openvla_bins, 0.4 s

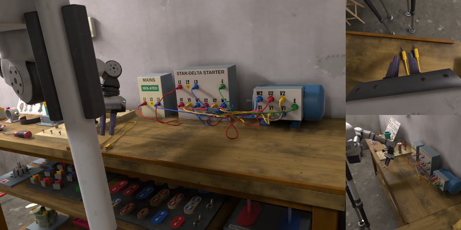R -226 58 981, -1 97 -25, -97 5 23, 24. Base. Camera 343, -11 -96 -26

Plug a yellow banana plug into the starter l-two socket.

128 133 129 128 128 128 55 128 128 128
